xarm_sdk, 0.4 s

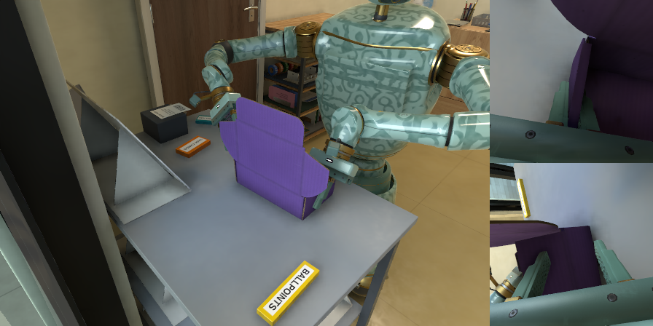R 604 -149 96, 39 67 -63, -1 -68 -73, 60. L 603 110 26, 57 -2 -82, -3 -100 1, 9. Base. Camera 1159 380 534, -62 -55 -55, -66 75 0
right.set_servo_cartesian([604.2, -149.3, 96.0, -130.9, -14.7, -17.6])
right.set_gripper_position(465)
left.set_servo_cartesian([602.6, 110.3, 26.0, 179.2, -34.6, -1.1])
left.set_gripper_position(69)
base.move(0.0, 0.0, 0.0)

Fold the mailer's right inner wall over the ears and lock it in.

right.set_servo_cartesian([603.9, -103.0, 90.1, -134.1, -20.9, -20.8])
right.set_gripper_position(442)
left.set_servo_cartesian([603.1, 109.8, 24.4, 179.1, -34.6, -0.7])
left.set_gripper_position(0)
